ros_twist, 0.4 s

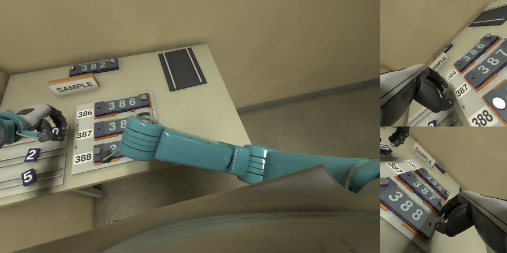R 392 47 75, 2 -1 -100, 100 -2 2, 15, tips 15 31 124, 21 61 125, 4 62 125. L 454 293 98, 0 0 -100, -100 0 0, 30, tips 15 -24 124, 21 -69 125, 4 -70 126. Base. Camera 133 -16 556, 46 -12 -88, -25 -97 0

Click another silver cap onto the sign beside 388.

right_twist: {linear: {x: -0.005, y: 0.010, z: -0.028}, angular: {x: 0.00, y: 0.00, z: 0.00}}
right_gripper: {position: 0.001}
right_thumb: {thumb_x: 0.000, thumb_y: 0.000, thumb_z: 0.000}
right_index: {index_x: 0.000, index_y: 0.000, index_z: 0.000}
right_middle: {middle_x: 0.000, middle_y: 0.000, middle_z: 0.000}
left_twist: {linear: {x: 0.000, y: 0.000, z: 0.000}, angular: {x: 0.00, y: 0.00, z: 0.00}}
left_gripper: {position: 0.030}
left_thumb: {thumb_x: 0.000, thumb_y: 0.000, thumb_z: 0.000}
left_index: {index_x: 0.000, index_y: 0.000, index_z: 0.000}
left_middle: {middle_x: 0.000, middle_y: 0.000, middle_z: 0.000}
cmd_vel: {linear: {x: 0.000, y: 0.000}, angular: {z: 0.000}}
